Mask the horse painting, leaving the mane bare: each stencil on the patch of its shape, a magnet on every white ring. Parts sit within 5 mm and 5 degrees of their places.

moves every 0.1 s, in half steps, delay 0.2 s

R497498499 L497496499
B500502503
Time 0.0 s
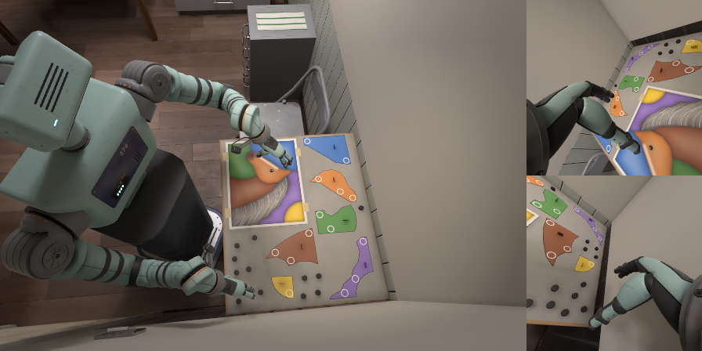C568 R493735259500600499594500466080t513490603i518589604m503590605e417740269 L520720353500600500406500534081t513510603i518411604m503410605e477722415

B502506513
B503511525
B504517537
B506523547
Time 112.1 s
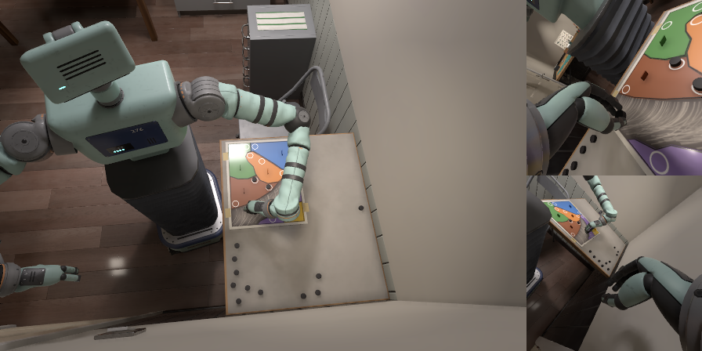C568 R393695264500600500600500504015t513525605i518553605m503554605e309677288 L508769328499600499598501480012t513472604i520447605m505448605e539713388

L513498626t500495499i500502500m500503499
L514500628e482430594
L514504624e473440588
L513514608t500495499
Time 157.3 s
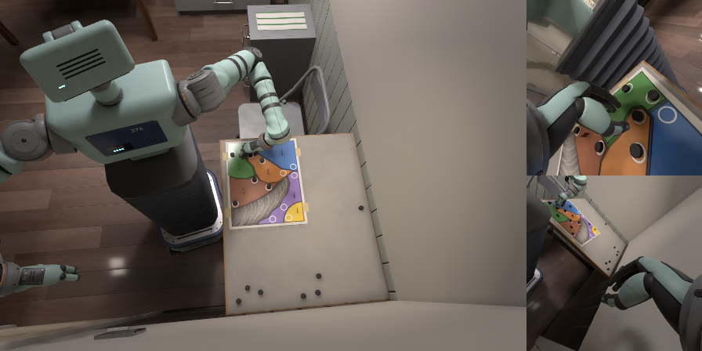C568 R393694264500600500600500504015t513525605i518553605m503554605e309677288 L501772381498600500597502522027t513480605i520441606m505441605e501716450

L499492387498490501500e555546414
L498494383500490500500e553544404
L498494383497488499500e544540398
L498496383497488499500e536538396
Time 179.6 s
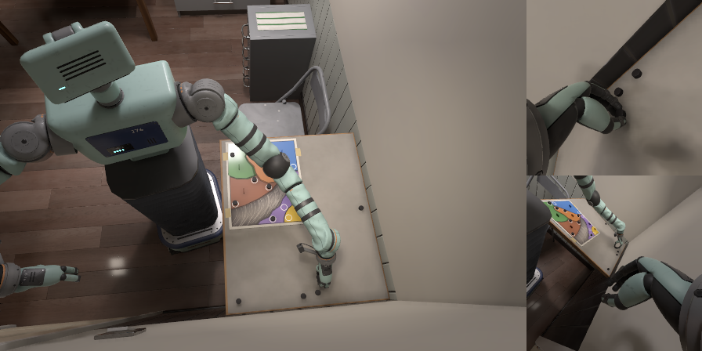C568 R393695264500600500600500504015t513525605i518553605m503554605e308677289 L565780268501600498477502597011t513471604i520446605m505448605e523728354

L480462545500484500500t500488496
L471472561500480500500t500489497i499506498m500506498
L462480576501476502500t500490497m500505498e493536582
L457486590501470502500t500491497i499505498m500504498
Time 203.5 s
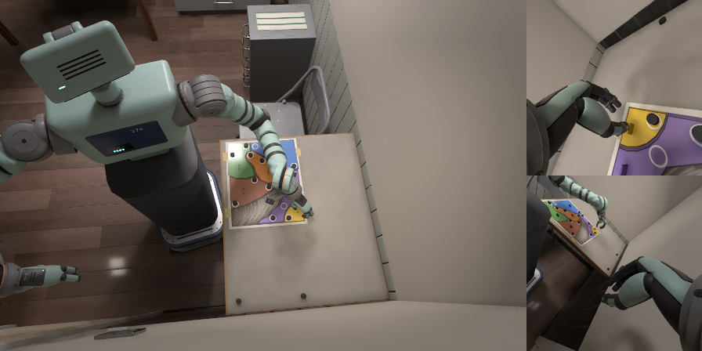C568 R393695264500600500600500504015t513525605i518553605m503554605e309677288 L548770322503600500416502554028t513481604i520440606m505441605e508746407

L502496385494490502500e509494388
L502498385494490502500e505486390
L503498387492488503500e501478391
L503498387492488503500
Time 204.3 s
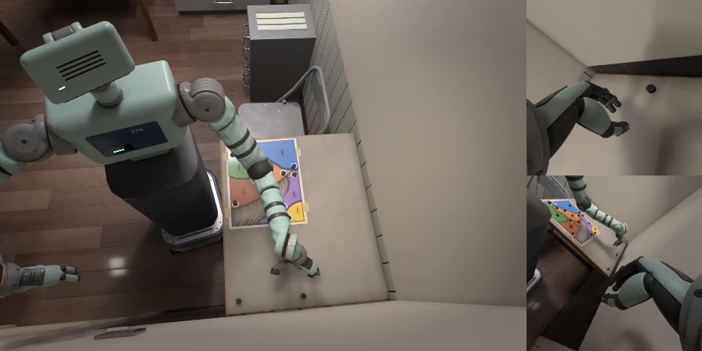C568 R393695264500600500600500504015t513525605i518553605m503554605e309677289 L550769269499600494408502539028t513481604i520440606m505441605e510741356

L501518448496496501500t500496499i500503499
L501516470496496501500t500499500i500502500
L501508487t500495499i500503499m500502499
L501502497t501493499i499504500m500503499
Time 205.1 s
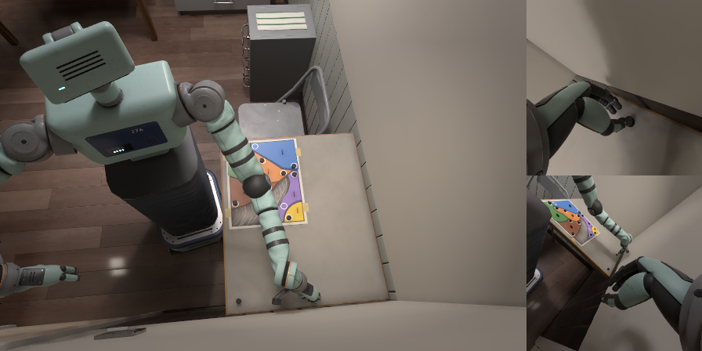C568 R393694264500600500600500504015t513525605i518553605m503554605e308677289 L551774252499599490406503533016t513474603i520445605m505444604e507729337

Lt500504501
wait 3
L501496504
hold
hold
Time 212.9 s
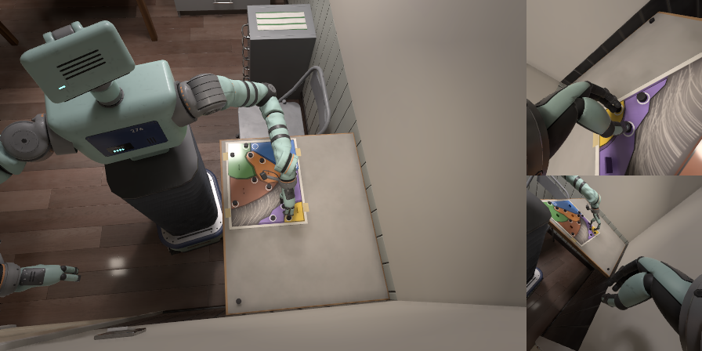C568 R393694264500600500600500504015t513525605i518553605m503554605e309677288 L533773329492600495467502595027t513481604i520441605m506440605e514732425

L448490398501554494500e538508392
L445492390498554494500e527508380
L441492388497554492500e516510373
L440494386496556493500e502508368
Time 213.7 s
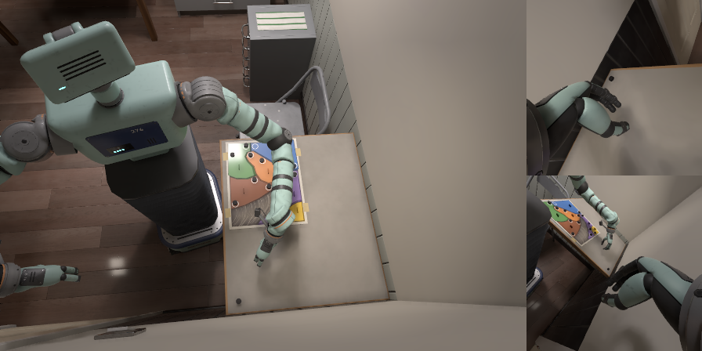C568 R393694264500600500600500504015t513525605i518553605m503554605e309677288 L512769284501600498544501590028t513481604i520440606m506440605e526734376

L445502397494552495500
L453512413493544497500
L463516438493534497500t500498500i500502500
L473516460496522498500t500492499i500504499m500503500
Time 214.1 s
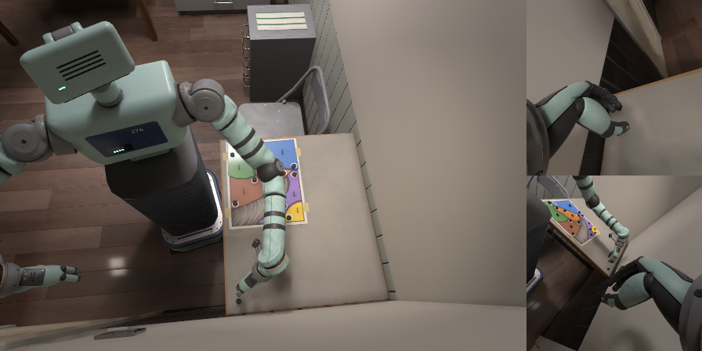C568 R393695264500600500600500504015t513525605i518553605m503554605e309677289 L500770259503600494577501564028t513481604i520440606m506440605e517730347

L485510478497512499500t500498500i500502500m500501500
L494502492t500493498i500504499m500504499
Lt500496499m500502500
L499498503t500499500i500500499m499500500
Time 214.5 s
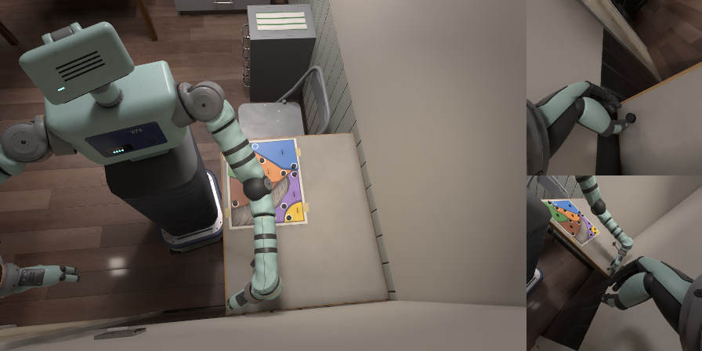C568 R393695264500600500600500504015t513525605i518553605m503554605e308677289 L494774248503600491587502548021t513477604i520443605m506442605e507725333

Lt500506501i500496501m500497501
Lt500507501i500495501
hold
hold
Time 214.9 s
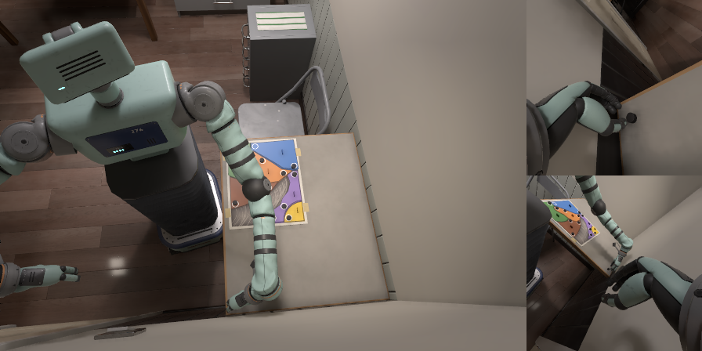C568 R393695264500600500600500504015t513525605i518553605m503554605e308677289 L494774248503600491588502548019t513475604i520444605m505442605e507725332

hold
L498518504t500501500
L498536504499502498500t500498500i500503500m500503500
L498530504t500496500i500505500m500505500
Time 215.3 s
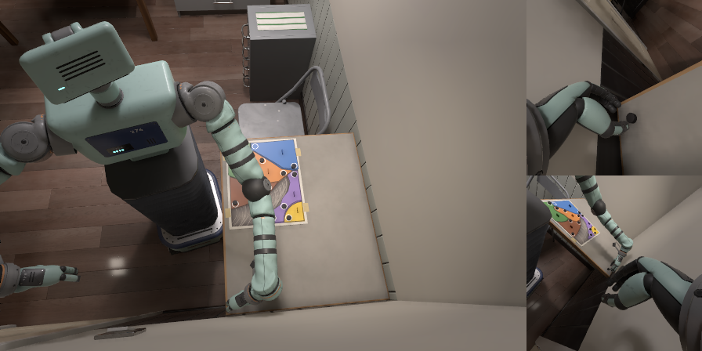C568 R393695264500600500600500504015t513525605i518553605m503554605e308677289 L494774247503600490587502548027t513480604i520441605m506441605e507725333

L499516503500500500500i500505500m500505500
L499504503t500496500i500505500m500504500
L499498503t500497500i500503500
Lt500499500
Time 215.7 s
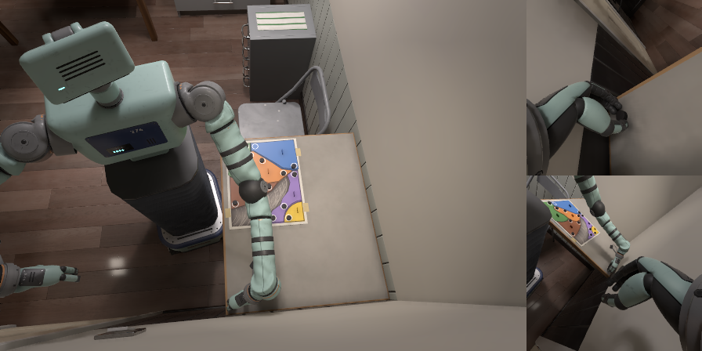C568 R393695264500600500600500504015t513525605i518553605m503554605e308677289 L493781248503600490588502548019t513477604i520445605m506445605e504726332

Lt500493498i499504498m500505498
Lt501489497i499506498m499506498
L499488503t500494499i500503499m500503499
L501478504t500493498i500504499m500503499
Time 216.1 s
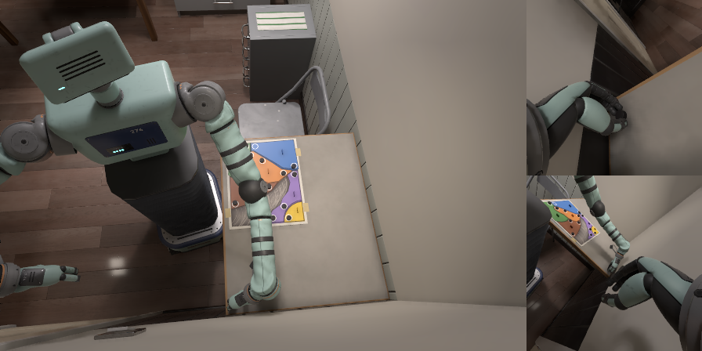C568 R393695264500600500600500504015t513525605i518553605m503554605e308677289 L493781248503599490588502548013t513474604i520448605m506448605e504726332

L501464516500498500500t501491498i499505499m500504499
L502456532500494500500t501491497m500504498
L507462556500490500500t501490497i499506499m500505498
L508472576500488500500
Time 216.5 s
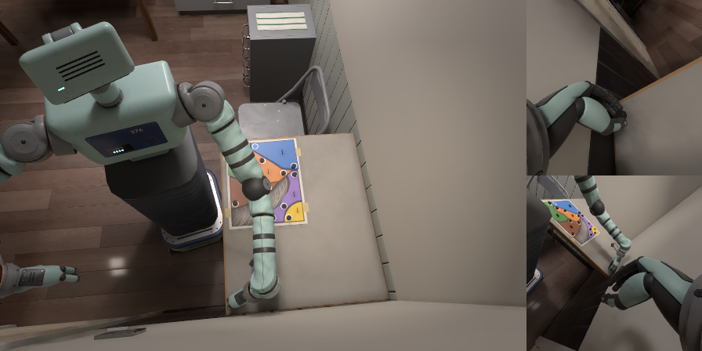C568 R393695264500600500600500504015t513525605i518553605m503554605e308677289 L493775250503599490587502549013t513474604i520448605m505449605e507726334

L509480595501488502500
L510488611501486502500t500493499i499504499m499504499
L512492620501484502500t500495499i499503499m499503499
L510494626501484502500t500496499m500502499e532514626
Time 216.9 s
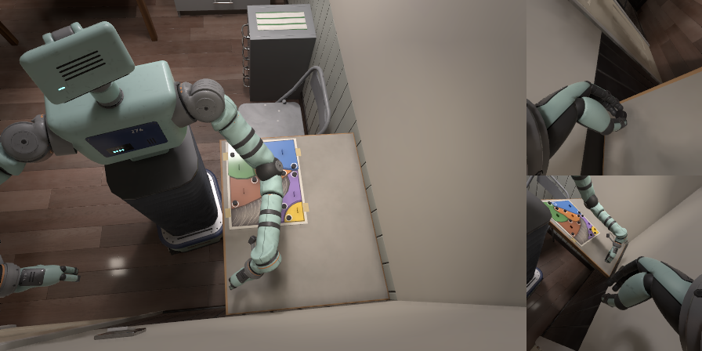C568 R393695264500600500600500504015t513525605i518553605m503554605e308677289 L495770267505599490582502557012t513474604i520449606m506449605e518732352

L512498627501484502500t500497499i500502499e523508630
L512500627501484502500t500498499m500501500e517496631
L512500627501484502500i500501499e509486634
L513498629501484502500i500501500e497478638
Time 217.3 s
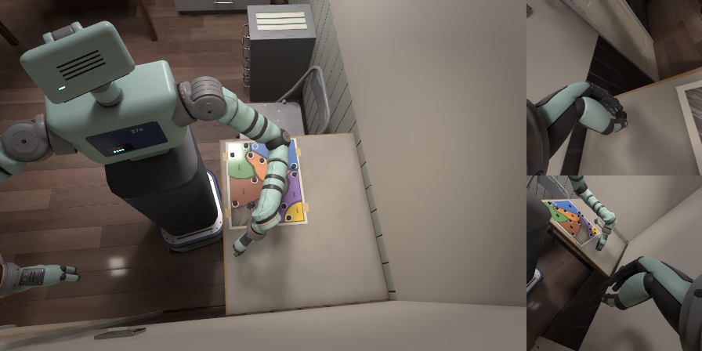C568 R393695264500600500600500504015t513525605i518553605m503554605e308677289 L497769295506599491574502567014t513475604i520449605m506449605e525735380

L513500629503484501500t501495499i499502500m500502499e485472638
L512500627502484499500t501491498i499504499m500504498e471464638
L512500627500484500500e456456638
L513500629500484500500t500493499m500503499e439448638
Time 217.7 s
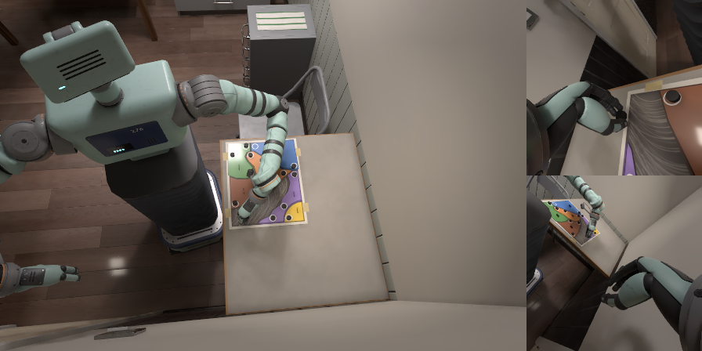C568 R393695264500600500600500504015t513525605i518553605m503554605e309677288 L499769323506599492565502576013t513475604i520448606m505449605e524731411

L513500629502484499500t500495499e423442629
L512498627502482499500t500496499i500503499m500502499e409434619
L512500627502482499500t500497499i500502499e399426607
L513500629502484499500i500501500m500501500e389422592
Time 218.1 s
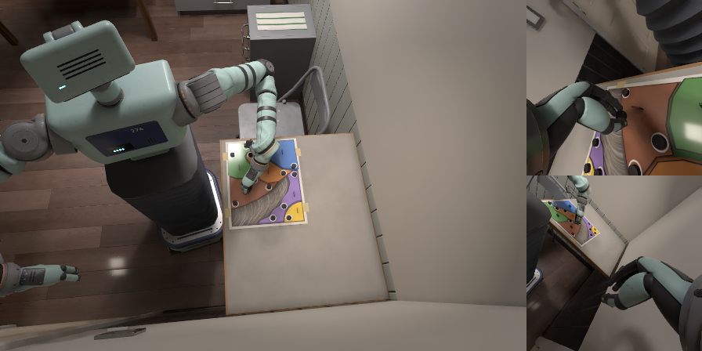C568 R393694264500600500600500504015t513525605i518553605m503554605e309677288 L501769351507599492556503583013t513474604i520449605m505449605e510720441

L515500630502484499500t500498499e369442570
L516504627502482499500e324504537
L512516610502484499500e332540505
L507526589502488499500t500497500e379538485
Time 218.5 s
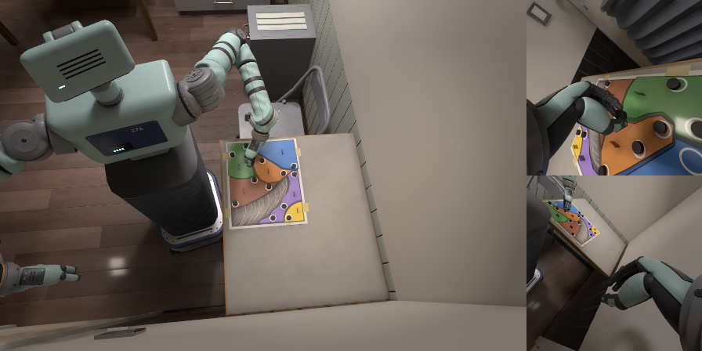C568 R393694264500600500600500504015t513525605i518553605m503554605e309677288 L504769379508599493545502589014t513475604i520448606m505449605e485705461

L507528563503492501500t501495499i499502499e427530482
L505526540503494501500t501494499i499503499m500502499e459520486
L505516521t501496499i499502499
L504506509t500497499m500501499
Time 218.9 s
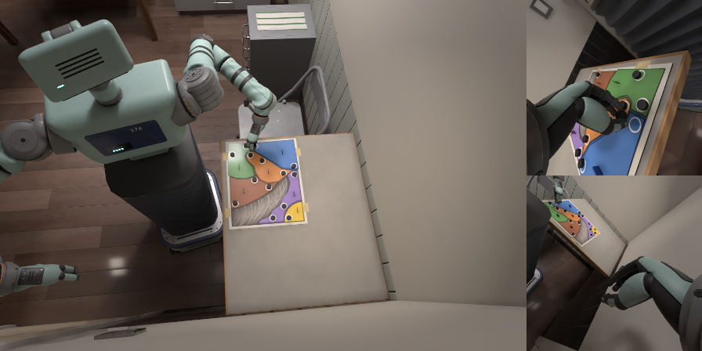C568 R393694264500600500600500504015t513525605i518553605m503554605e309677288 L505775396508599494537502593014t513475604i520449605m505449605e457712460

L502500503t500498500i500502500
Lt500497500
Lt500493498i500504499m500503499
Lt500494499i500503499m500502500
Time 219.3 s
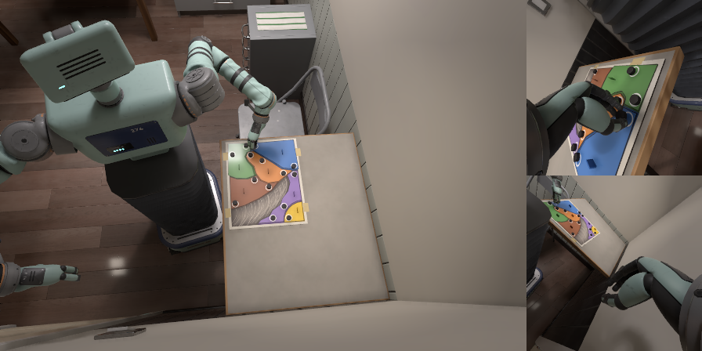C568 R393694264500600500600500504015t513525605i518553605m503554605e309677288 L505776398509599495537502593014t513475604i520448606m505449605e455713459

Lt500496499i499502499
Lt500498499
Lm500501499
Lt500498500i500501500
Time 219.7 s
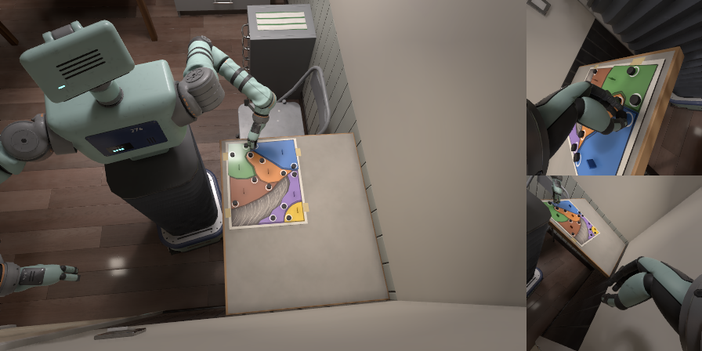C568 R393694264500600500600500504015t513525605i518553605m503554605e309677288 L505776398509599495537502593013t513475605i520449605m505449606e455713459

hold
L501498497t501495499i500502500
Lt501496499i500502499m500501500
hold
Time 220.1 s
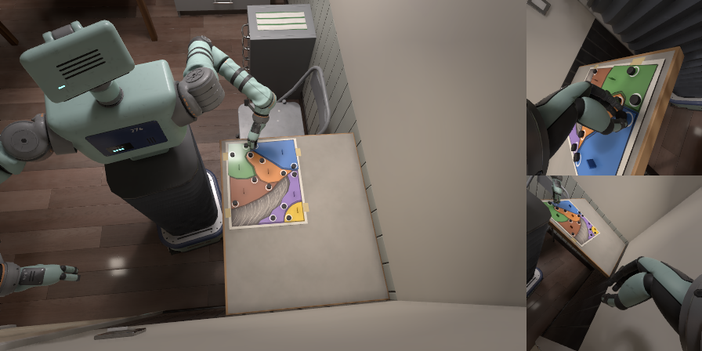C568 R393694264500600500600500504015t513525605i518553605m503554605e309677288 L505776398509599495537502593014t513475605i520448606m505449605e455713459

Lt500498499
Lm500501500
L501504502t500499500i499501500
L502512499t500496499i499502499
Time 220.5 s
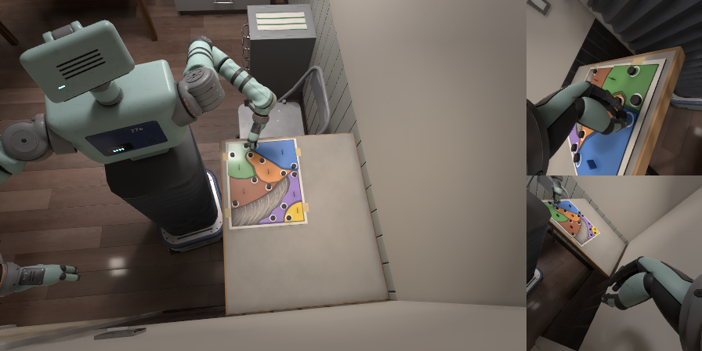C568 R393694264500600500600500504015t513525605i518553605m503554605e309677288 L505776397509599495537502593014t513475604i520448605m505449605e455714459

L502514499498498501500t501494499i499503500m500503499
L500508500m500502499
L500504500500500500500t500495499
L500502500t500497499i500502499
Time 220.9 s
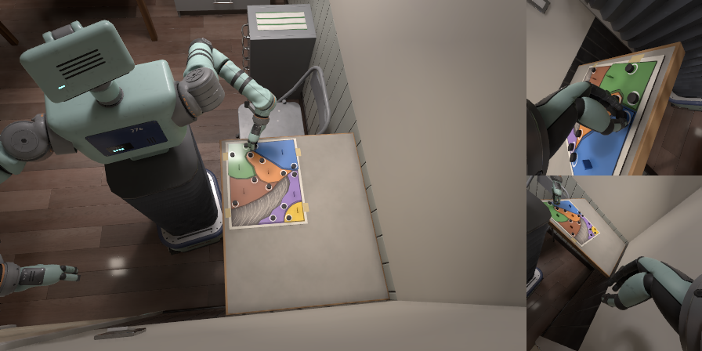C568 R393694264500600500600500504015t513525605i518553605m503554605e309677288 L506779397508599494536503593013t513475604i520448606m505449605e455715458

L501500502t500499500i500502500m500501500
L501500502t501500500i500501500m500500501
Lt500501500i500499500m500499500
Lt500501500i500498500m500498500
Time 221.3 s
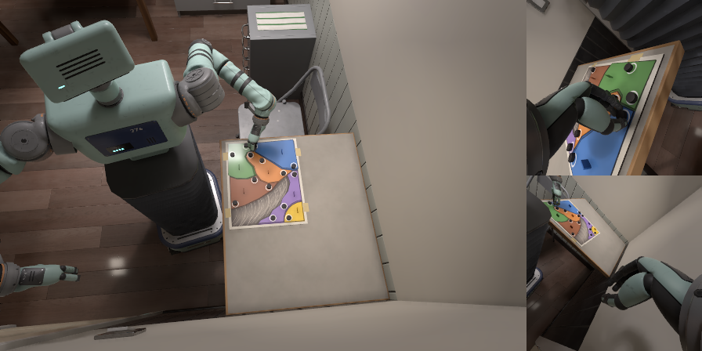C568 R393694264500600500600500504015t513525605i518553605m503554605e309677288 L506780397508599494536502593014t513475604i520448606m505449605e455716458

Lt500502500i500497500m500497500
L500500500t500503500i500496500m500496500
Lt500504500i499494500m500496500
Lt500503500i499493500
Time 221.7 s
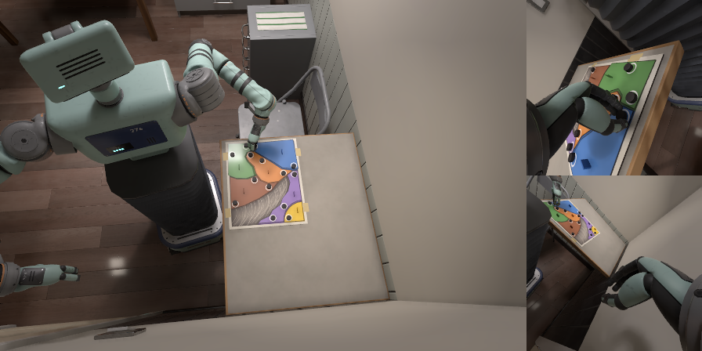C568 R393694264500600500600500504015t513525605i518553605m503554605e309677288 L506780397508599494536502593017t513477605i520447606m505447606e455716458

Lt501500500
Lt500499500i500496500
Lt500499500
hold
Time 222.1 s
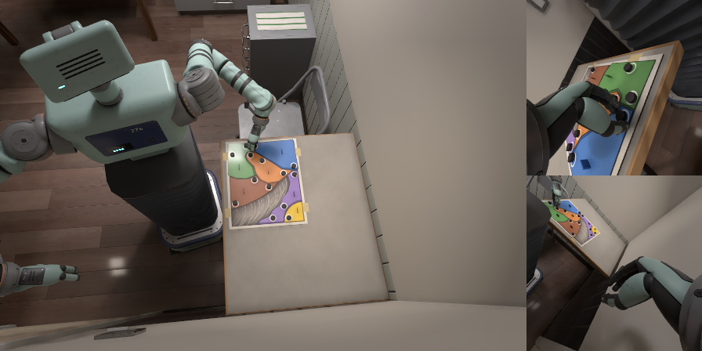C568 R393694264500600500600500504015t513525605i518553605m503554605e309677288 L505780397508599494536502593024t513479605i519441605m506443606e455716458

Li501501501
Li501502501
hold
L501498502i500502500
Li500502499
L500494500
L500486500i500502499
L493476500502514503500i500499500m500499500e509496503
L477470501506538508500e523504501
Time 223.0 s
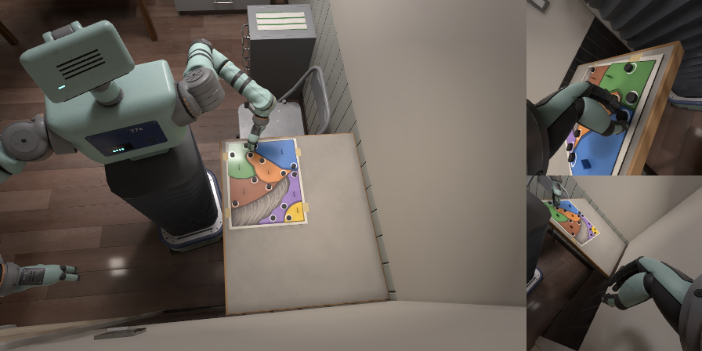C568 R393694264500600500600500504015t513525605i518553605m503554605e309677288 L505779397508599494536502593023t513479605i520443606m506443606e455715458

L468474502505550511500t499502500i500497500m500497500e530506501
L465484502507550510500e530506501
L472492502506536508500e524504500
L486492500503516505500t500501500e511506498
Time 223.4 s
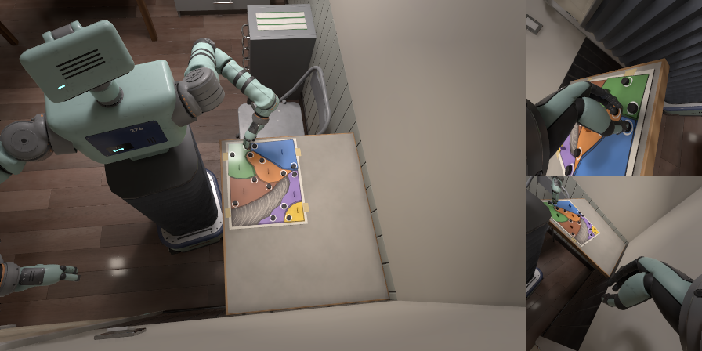C568 R393694264500600500600500504015t513525605i518553605m503554605e309677288 L501774398502600496557502582025t513479605i520442605m506442606e459715459

L494492499501504502500e496506498
Le494510495
hold
hold
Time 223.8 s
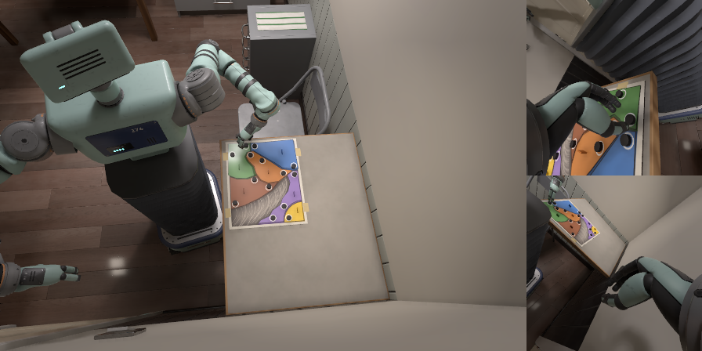C568 R393694264500600500600500504015t513525605i518553605m503554605e309677288 L497773398499600499569502572028t513481605i520440605m506440606e461717458

hold
L501514502
L499530503
L499528503e488522486
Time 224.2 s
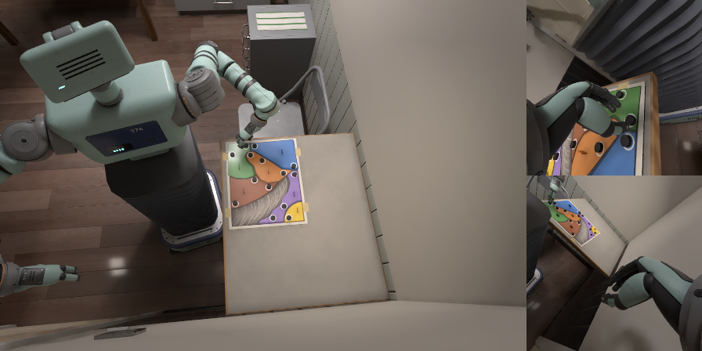C568 R393694264500600500600500504015t513525605i518553605m503554605e309677288 L497773398498600499569502572028t513481605i520440605m506440606e461718458

L498520501t500497500i500503500m500504500
L500510500t500495500i500505500m500506500
L501504502t500495500i500505500m500506500
Lt500495500i500505500m500506500
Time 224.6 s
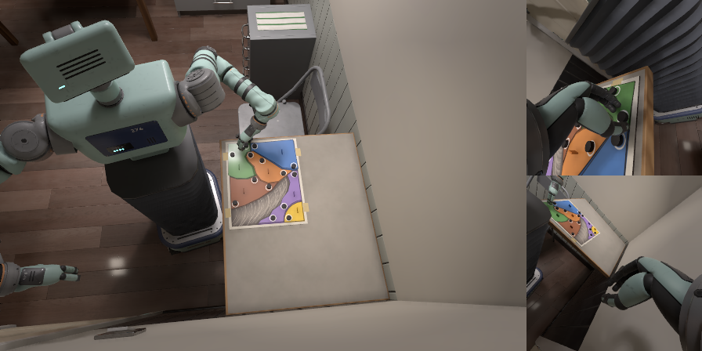C568 R393694264500600500600500504015t513525605i518553605m503554605e309677288 L496779398498600498569502572027t513480605i520441605m506441606e459722455

Lt500496500i500505500m500506500
L500498500t500495500i500505500m500506500
Lt500501500i500505500m500501499
Lt500496499i500502499m500504498
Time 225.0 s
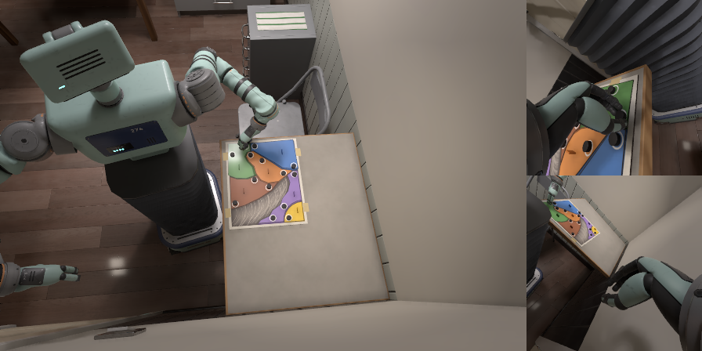C568 R393694264500600500600500504015t513525605i518553605m503554605e309677288 L496780398498600499569502572015t513475605i520447605m506448606e459722455

Lt501488496i499504498m499507497
Lt502482494i499506497m499509496
Lt501486496i499505499m499507497
Li499505499
L500494500
L500488500i499505498
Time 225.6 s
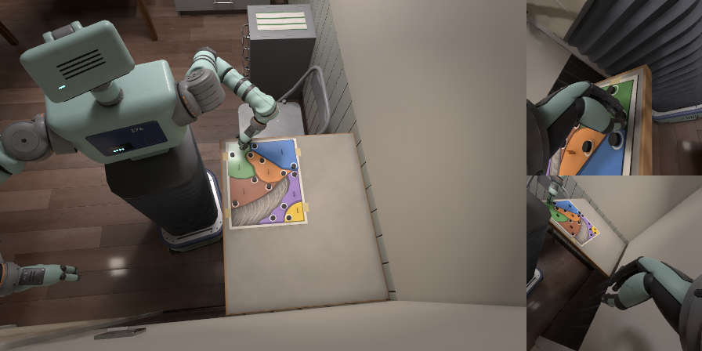C568 R393694264500600500600500504015t513525605i518553605m503554605e309677288 L496780398498600499569502572012t513474604i520450605m505449606e459722455

L500478500t501486496m500508497
L500474500t501487496
L501482497
L502496496
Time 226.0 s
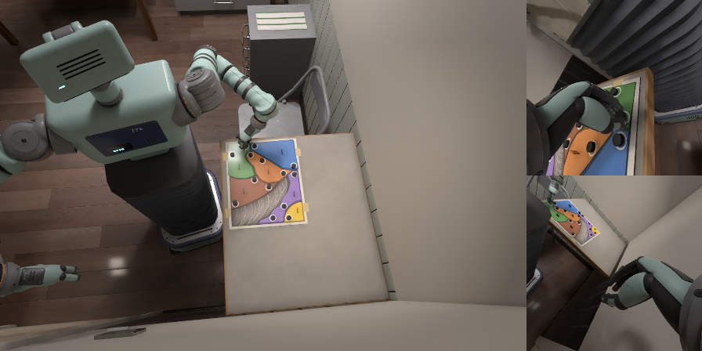C568 R393694264500600500600500504015t513525605i518553605m503554605e309677288 L496777398499600499569502572011t513473604i520450605m505449606e459721456

L501502494
L499502496
hold
L500500500
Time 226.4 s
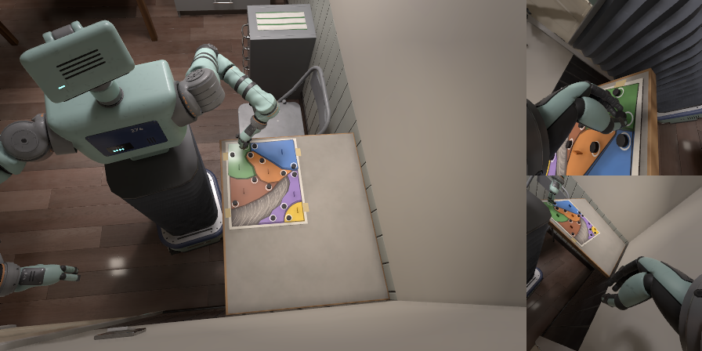C568 R393694264500600500600500504015t513525605i518553605m503554605e309677288 L497776397498600499569502572011t513474605i520450605m505449606e460720456

hold
hold
hold
L500506500
L500514500
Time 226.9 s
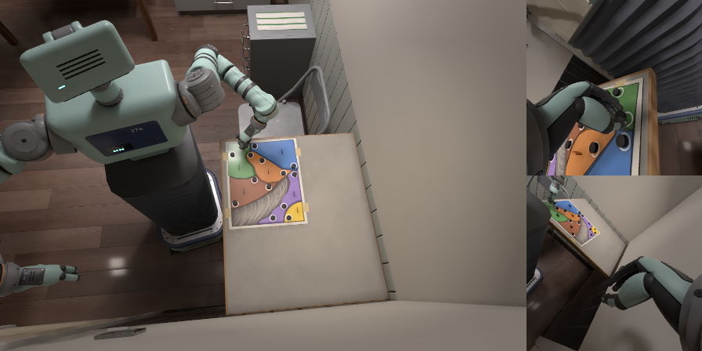C568 R393694264500600500600500504015t513525605i518553605m503554605e309677288 L496776397498600499569502572011t513474605i520450605m505449606e460720456

L500512500
L500506500
L500502500
L500502500t500491497i499504498m500506497
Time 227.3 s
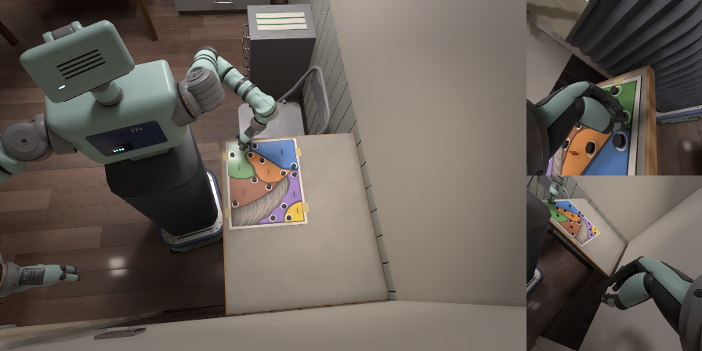C568 R393694264500600500600500504015t513525605i518553605m503554605e309677288 L496779397498600498569502572011t513474605i520450605m505449606e460722455

Lt500497499i500501499m500502499
Lt500501500i500499500m500499500
Lt500501500i500498500m500498500
Lt500501500i500498500m500498500
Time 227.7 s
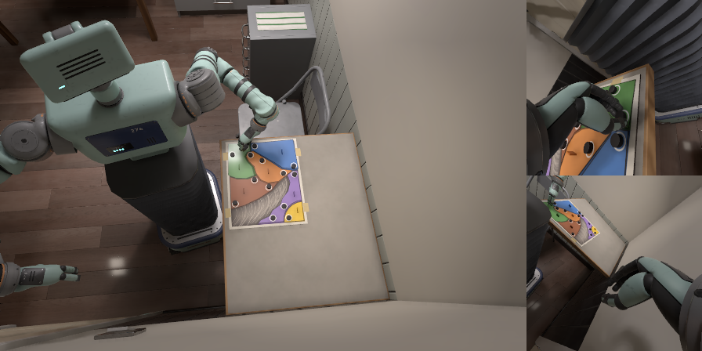C568 R393694264500600500600500504015t513525605i518553605m503554605e309677288 L496780397498600499569502572012t513474605i520450605m505449606e460722455

Lt500502500i500497500m500498500
Lt500505500i500495501m500494500
Lt500504500
Lt500502500i500497500
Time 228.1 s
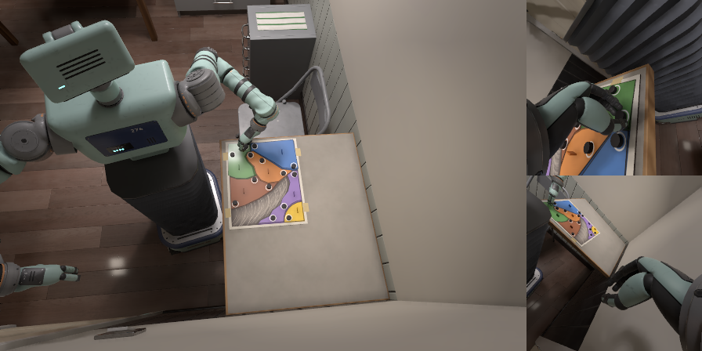C568 R393694264500600500600500504015t513525605i518553605m503554605e309677288 L496780397498600499569502572017t513476605i520447605m505447606e460722455

hold
Lm500500499
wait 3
L500488500t500496500i500502500m500502500
L499478498500504500500t500497499i500501500m500501500e503492505
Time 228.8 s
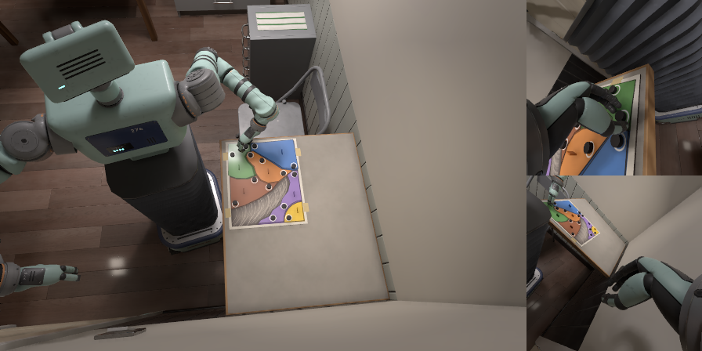C568 R393694264500600500600500504015t513525605i518553605m503554605e309677288 L496780397498600499569502572025t513480605i520442605m505442605e460722455

L497466488500516500500t500492498i499503499m500503499e524488510
L494456473500530500500t500498500i500503500m500503500e556486511
L488462450500548500500t500496500i500502500m500502500
L482474430500562500500t501491498i500504499m500504499
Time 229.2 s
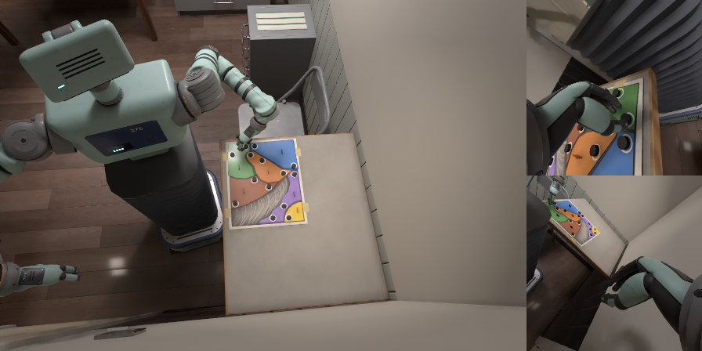C568 R393694264500600500600500504015t513525605i518553605m503554605e309677288 L496775396499600499573502568019t513476604i520444605m505444605e462720456

L480492424500566500500t500501500i500499500m501500500
L479506427499564498500t500496499i500503500m500503500e623536436
L485510445499548498500t499506501i500499501m500499501e588532438
L491508465499530498500e553520454
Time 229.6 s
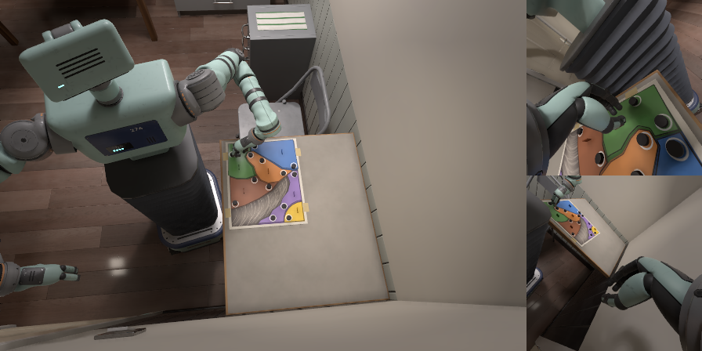C568 R393694264500600500600500504015t513525605i518553605m503554605e309677288 L492770382499600500595501531010t514469603i520447604m505447604e487722452

L493504483500514500500e524512474
L497500495t500502501
hold
hold
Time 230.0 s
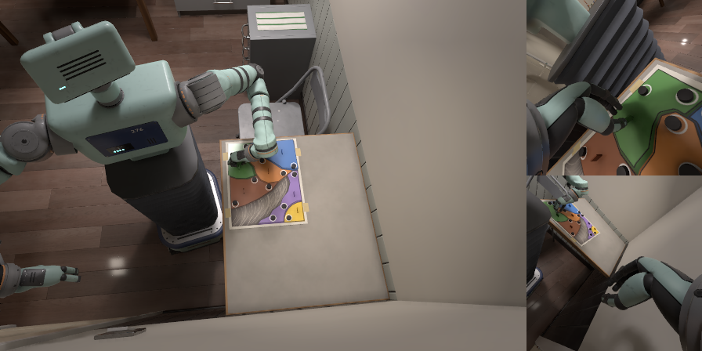C568 R393695264500600500600500504015t513525605i518553605m503554605e309677288 L490772373500600500600500505015t513474604i520447605m505446605e501727442

hold
hold
L499514498500502500500
L499530498
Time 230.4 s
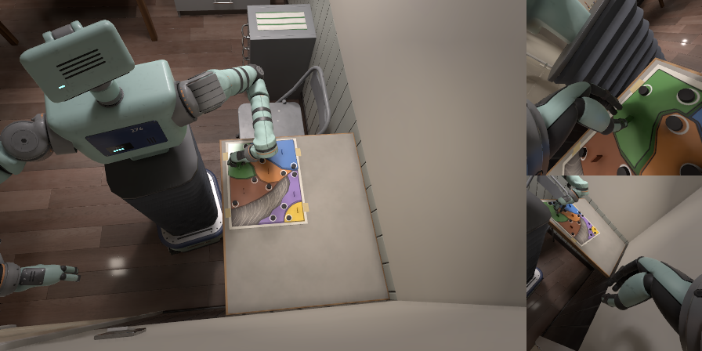C568 R393695264500600500600500504015t513525605i518553605m503554605e309677288 L490772373500600500600500505016t513475605i520447605m505446605e501727442

L500526500
L498516501t500497500i500503500m500503500
L498508501t500494500i500505500m500505500
Li500505500m500505500
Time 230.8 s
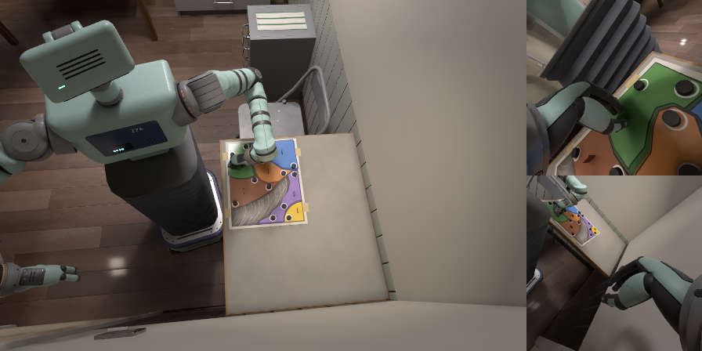C568 R393695264500600500600500504015t513525605i518553605m503554605e309677288 L490778373500600500600500505016t513475605i520447605m505446605e499730441

L501500502
Lt500495498i500502499m500502499
Lt500498500i500502500m500502500
Lt500497499
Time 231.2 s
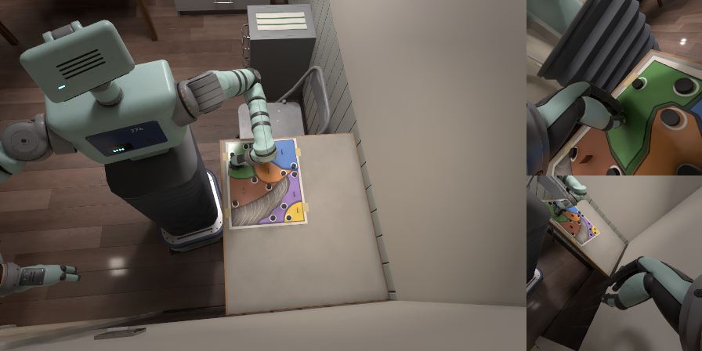C568 R393695264500600500600500504015t513525605i518553605m503554605e309677288 L490779373500600500600500505005t513469605i520452605m505451605e499731440

Lt501495498i499503499m500503499
L500496500499498498500t501493498i499504499m500503499
L504496499500494500500m500503498
L504498499500494500500
L504498499500496500500
